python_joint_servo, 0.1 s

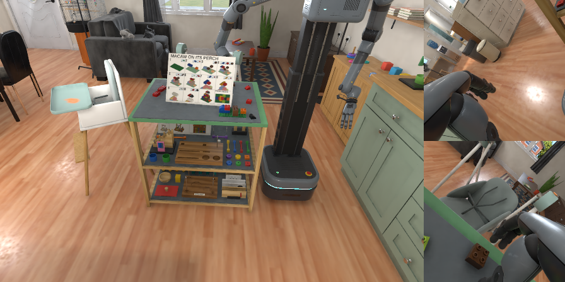R joints -17 74 -104 59 -30 14 -64, -219 -592 858, 0 1 -100, -100 -5 0, 59, tips 17 9 123, 27 84 125, 6 85 125, -13 40 66. L joints -28 24 -45 56 42 29 -41, 112 261 686, 20 14 -97, -85 52 -9, 96, tips 17 13 122, 29 -106 123, 6 -107 125, -18 -107 121. Torso joints 920. Base. Camera 1517 -605 1520, -81 -1 -59, -3 100 2
right.servo_j([-0.296, 1.290, -1.818, 1.022, -0.532, 0.250, -1.118])
right.gripper.move(0.059)
right.move_thumb(0.017, 0.009, 0.123)
right.move_index(0.027, 0.084, 0.125)
right.move_middle(0.006, 0.085, 0.125)
right.move_ring(-0.013, 0.040, 0.066)
left.servo_j([-0.495, 0.411, -0.791, 0.974, 0.734, 0.512, -0.707])
left.gripper.move(0.096)
left.move_thumb(0.017, 0.013, 0.122)
left.move_index(0.029, -0.106, 0.123)
left.move_middle(0.006, -0.107, 0.125)
left.move_ring(-0.018, -0.107, 0.121)
torso.move(0.920)
base.move(0.000, 0.000, 0.000)

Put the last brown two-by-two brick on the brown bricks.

right.servo_j([-0.338, 1.270, -1.769, 0.971, -0.503, 0.266, -1.167])
right.gripper.move(0.050)
right.move_thumb(0.017, 0.015, 0.123)
right.move_index(0.027, 0.079, 0.125)
right.move_middle(0.006, 0.080, 0.125)
